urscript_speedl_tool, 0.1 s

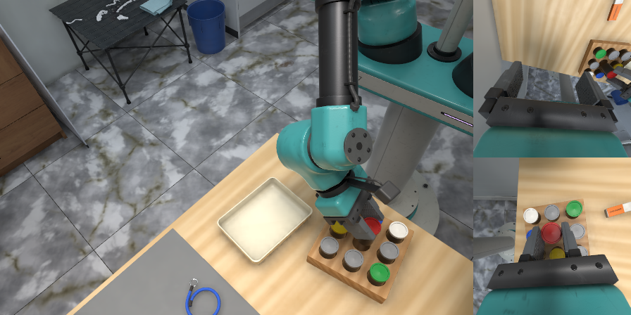R 190 607 297, 57 73 -38, -54 -1 -84, 33. L 337 485 107, 0 100 0, -77 0 63, 94. Camera 716, -6 80 60, 100 7 0

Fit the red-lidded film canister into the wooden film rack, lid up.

speedl(in_tool([-0.016, 0.000, 0.028, 0.00, 0.00, 0.00]), a=5) # right
rq_move(204) # right
speedl(in_tool([0.000, 0.000, 0.000, 0.00, 0.00, 0.00]), a=5) # left
rq_move(0) # left
